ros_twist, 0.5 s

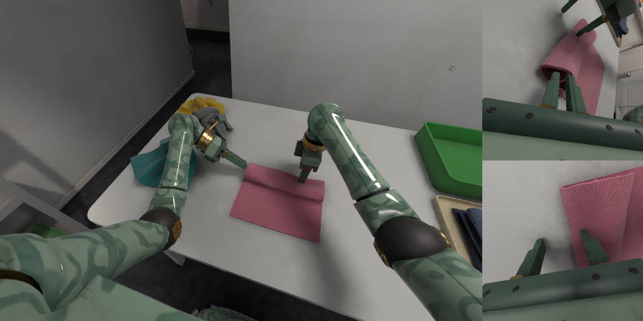R 595 -54 22, 0 0 -100, -100 0 0, 57. L 547 137 45, 0 -87 -49, -76 -32 56, 12. Base. Head 18 50. Camera 185 24 514, 61 20 -77, 31 -95 0

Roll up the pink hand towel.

right_twist: {linear: {x: 0.000, y: 0.000, z: 0.000}, angular: {x: 0.00, y: 0.00, z: 0.00}}
right_gripper: {position: 0.057}
left_twist: {linear: {x: 0.001, y: 0.037, z: 0.014}, angular: {x: 0.00, y: 0.00, z: 0.00}}
left_gripper: {position: 0.012}
cmd_vel: {linear: {x: 0.000, y: 0.000}, angular: {z: 0.000}}
head: {pan: 0.00, tilt: 0.00}
